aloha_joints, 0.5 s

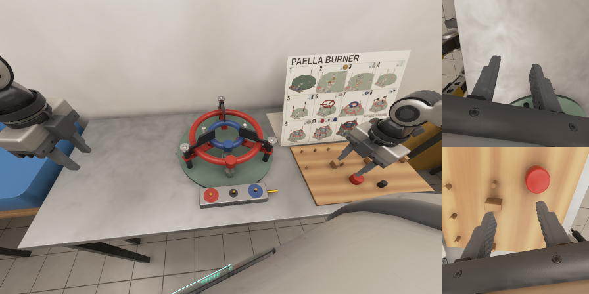R joints 60 113 -91 119 86 -59 94, 214 -492 921, 0 0 -100, -100 -5 0, 52. L joints 88 47 -85 105 89 -94 124, 435 193 1032, 0 0 -100, 91 -41 0, 38. Torso joints 477. Base. Head -22 52. Camera 110 -28 1343, 58 -23 -78, -37 -93 0
[1.528, 0.822, -1.481, 1.840, 1.559, -1.634, 2.167, 0.34, 1.043, 1.970, -1.587, 2.080, 1.502, -1.028, 1.647, 0.47, 0.477, 0.000, 0.000, 0.000, -0.383, 0.899]

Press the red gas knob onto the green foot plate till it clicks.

[1.527, 0.822, -1.482, 1.840, 1.557, -1.633, 2.168, 0.34, 1.024, 2.040, -1.686, 2.041, 1.520, -0.921, 1.523, 0.47, 0.477, 0.000, 0.000, 0.000, -0.383, 0.899]
